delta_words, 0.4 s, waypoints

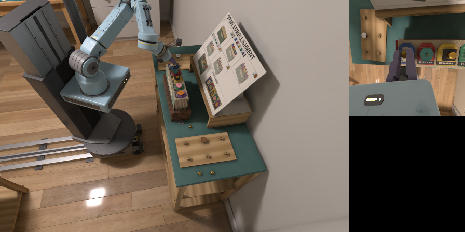R 21 668 778, 60 77 23, 36 0 -93, 13. Base. Camera 1670, 3 83 55, 100 -4 0

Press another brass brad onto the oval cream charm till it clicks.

R down 12 close 13 B500500500
